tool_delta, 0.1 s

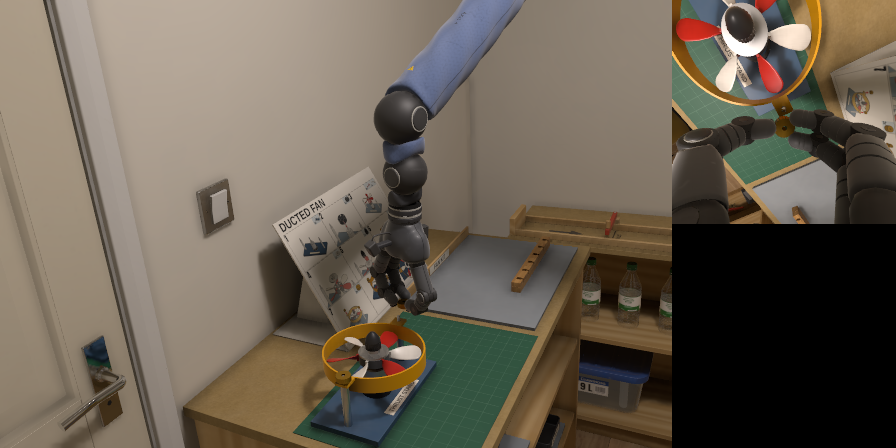R 73 579 1077, -6 100 5, -51 -7 86, 15, tips 0 -21 158, 15 16 160, -15 16 160. Base. Camera 705, -3 35 94, 100 10 0

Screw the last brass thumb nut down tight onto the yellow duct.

R502500500500500500486t500504498i500496498m500494497 B500500500
